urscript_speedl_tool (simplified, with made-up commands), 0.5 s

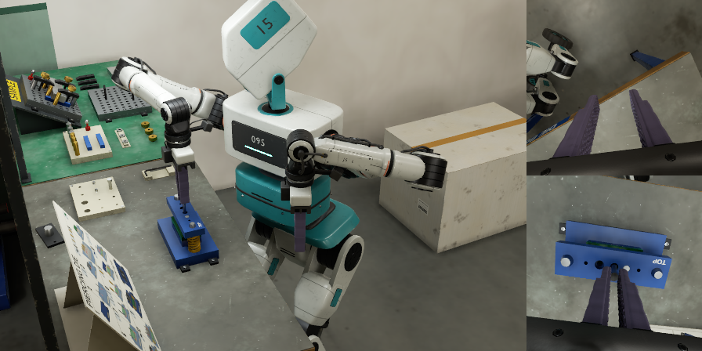R -236 987 1575, 0 100 0, 36 0 -93, 11. L 70 975 1350, 0 100 0, -2 0 -100, 44. Base. Camera 1994, -1 51 86, 100 2 0

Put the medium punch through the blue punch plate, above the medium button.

right: speedl(in_tool([0.000, 0.000, 0.009, 0.00, 0.00, 0.00]), a=5)
right: rq_move(255)
left: speedl(in_tool([0.000, 0.000, 0.000, 0.00, 0.00, 0.00]), a=5)
left: rq_move(167)
set_base([0.000, 0.000, 0.000])
